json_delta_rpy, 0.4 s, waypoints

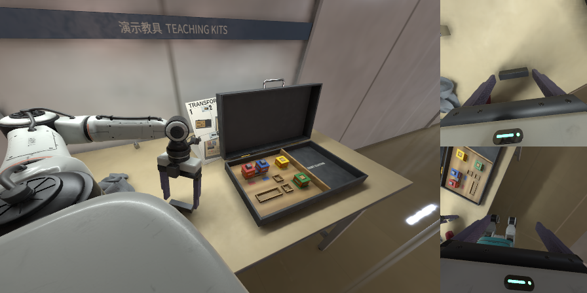R 426 -111 1235, 0 0 -100, 0 -100 0, 128. L 230 388 842, -19 -10 -98, 52 -86 -1, 104. Base. Head 49 36. Camera 128 66 1290, 54 61 -58, 75 -66 0

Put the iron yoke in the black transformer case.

{"right": {"position": {"x": -0.1, "y": 0.1, "z": -0.1}}, "left": {"position": {"x": -4.3, "y": -2.4, "z": -18.3}, "rotation": {"roll": 0.0, "pitch": -0.1, "yaw": 0.0}}}
